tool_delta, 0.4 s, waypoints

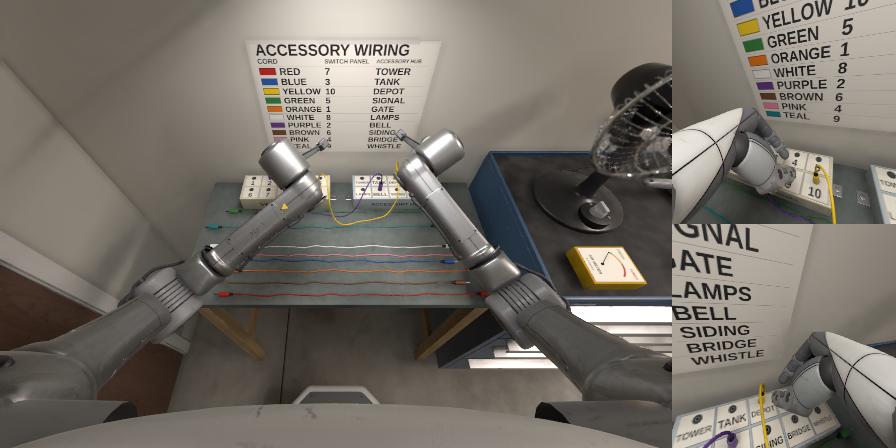R 209 575 620, -30 91 27, 60 -4 80, 5, tips 16 35 134, 17 66 136, 7 46 77, -11 44 69. L -92 560 569, 30 91 27, 59 4 -80, 5, tips 16 -36 134, 17 -67 135, 7 -47 73, -11 -45 66. Base. Head 0 54. Camera 703, 0 81 58, 100 0 0

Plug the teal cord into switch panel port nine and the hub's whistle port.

R471485450495462481499t500500500i500500500m499500503r500499502 L432472450504461519499t500500500i500500500m500500507r500502506 B500500500 E501500
